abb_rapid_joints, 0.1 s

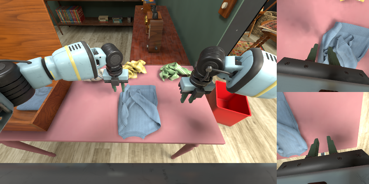R joints 102 48 -80 111 -98 92 -117, 468 -217 114, -1 1 -100, -1 -100 -1, 26. L joints 107 21 -92 79 83 -83 57, 566 102 72, 0 -1 -100, -1 -100 1, 32. Torso joints 416. Base. Head 0 52. Camera 184 0 536, 62 0 -79, 0 -100 0
T_ROB_R: MoveAbsJ [101.6,47.7,-80.4,111.2,-98.5,92.0,-116.9], vmax, fine, tool0;
T_ROB_R: g_MoveTo 26.1;
T_ROB_L: MoveAbsJ [106.6,21.5,-91.5,78.9,82.6,-83.1,57.2], vmax, fine, tool0;
T_ROB_L: g_MoveTo 32.2;
Set_torso [416.2];
Set_base [0.0,0.0,0.0];
Set_head [0.0,52.0];

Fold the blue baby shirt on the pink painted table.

T_ROB_L: MoveAbsJ [104.7,20.5,-92.0,77.5,81.2,-81.5,57.0], vmax, fine, tool0;
Set_base [0.0,0.1,0.0];
